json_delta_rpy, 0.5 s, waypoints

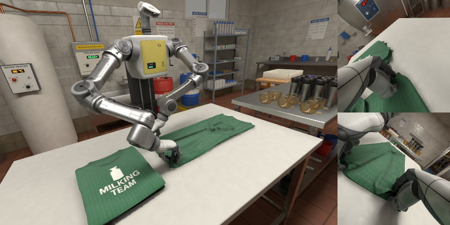R 590 -327 836, 3 13 -99, 20 97 13, 4, tips 18 44 131, 24 62 134, 6 65 134, -11 64 131. L 411 -289 836, 1 2 -100, 20 98 2, 5, tips 18 -44 131, 24 -64 134, 7 -66 134, -11 -66 131. Base. Camera 1027 -695 1308, -70 61 -37, 67 74 -7

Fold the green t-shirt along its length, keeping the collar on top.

{"right": {"position": {"x": 0.5, "y": 4.2, "z": -2.1}, "rotation": {"roll": 2.2, "pitch": 0.1, "yaw": 0.0}, "grip": 0.00, "thumb": {"thumb_x": 0.0, "thumb_y": 8.6, "thumb_z": -2.8}, "index": {"index_x": -0.2, "index_y": -5.7, "index_z": -1.3}, "middle": {"middle_x": 0.0, "middle_y": -3.0, "middle_z": -0.4}, "ring": {"ring_x": 0.0, "ring_y": -2.1, "ring_z": 0.0}}, "left": {"position": {"x": 0.8, "y": 4.4, "z": -1.9}, "rotation": {"roll": -0.9, "pitch": 0.5, "yaw": 0.0}, "grip": 0.00, "thumb": {"thumb_x": 0.1, "thumb_y": -7.6, "thumb_z": -1.6}, "index": {"index_x": -0.4, "index_y": 5.5, "index_z": -0.9}, "middle": {"middle_x": 0.1, "middle_y": 5.0, "middle_z": -0.5}, "ring": {"ring_x": 0.0, "ring_y": 4.2, "ring_z": 0.1}}, "base": {"forward": 0.1, "left": 0.0, "turn_left": 0.0}}
